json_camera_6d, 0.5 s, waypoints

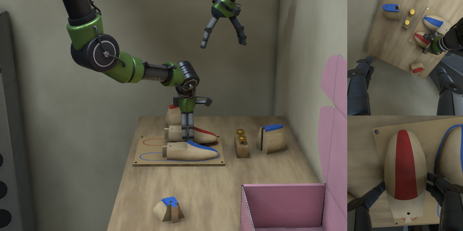R 51 62 1679, 6 94 34, -4 34 -94, 75, tips 0 -46 145, 12 49 147, -12 45 147. L 170 -250 1661, 1 94 34, -93 14 -35, 126, tips 0 75 145, 12 -74 147, -12 -74 147. Base. Camera 669, -2 -94 -34
{"right": {"position": [0.051, 0.062, 1.679], "rotation": [0.998, -0.039, -0.055, -0.038, 0.341, -0.939], "gripper": 0.075, "thumb": [0.000, -0.046, 0.145], "index": [0.012, 0.049, 0.147], "middle": [-0.012, 0.045, 0.147]}, "left": {"position": [0.170, -0.250, 1.661], "rotation": [0.374, 0.310, -0.874, -0.927, 0.135, -0.349], "gripper": 0.126, "thumb": [0.000, 0.075, 0.145], "index": [0.012, -0.074, 0.147], "middle": [-0.012, -0.074, 0.147]}, "base": [0.000, 0.000, 0.000]}

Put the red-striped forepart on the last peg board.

{"right": {"position": [0.051, 0.066, 1.681], "rotation": [0.998, -0.038, -0.056, -0.040, 0.340, -0.940], "gripper": 0.061, "thumb": [0.000, -0.018, 0.140], "index": [0.012, 0.024, 0.144], "middle": [-0.012, 0.021, 0.144]}, "left": {"position": [0.170, -0.250, 1.661], "rotation": [0.374, 0.311, -0.874, -0.927, 0.135, -0.349], "gripper": 0.126, "thumb": [0.000, 0.075, 0.145], "index": [0.012, -0.074, 0.147], "middle": [-0.012, -0.074, 0.147]}, "base": [0.000, 0.000, 0.000]}
